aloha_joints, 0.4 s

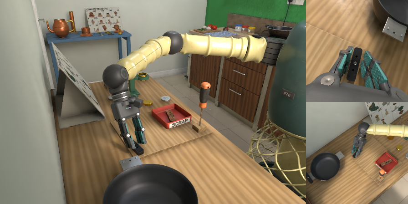R joints 96 29 83 73 122 74 -63, 889 -30 47, -11 47 -87, 98 21 -1, 33. Torso joints 479. Base. Camera 1088 576 531, -36 -81 -46, -92 40 0
[1.667, 0.505, 1.448, 1.269, 2.130, 1.284, -1.101, 0.29, 0.479, 0.000, 0.000, 0.000]

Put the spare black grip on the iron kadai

[1.663, 0.505, 1.447, 1.270, 2.128, 1.281, -1.102, 0.00, 0.479, 0.000, 0.000, 0.000]
